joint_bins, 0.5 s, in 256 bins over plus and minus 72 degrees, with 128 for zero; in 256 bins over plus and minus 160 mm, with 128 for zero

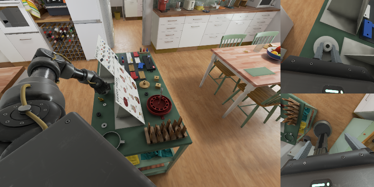R joints 136 38 -85 139 -81 49 -162, 322 -215 494, 0 0 -100, 0 -100 0, 110. L joints 72 70 -121 83 -23 -42 -27, 475 708 61, 39 57 -72, 83 -56 1, 25. Torso joints 917. Base. Head 38 46. Camera 114 51 734, 54 43 -73, 62 -78 0

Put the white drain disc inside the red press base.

128 128 128 128 128 128 128 255 151 144 146 150 86 123 131 0 128 128 128 128 128 128
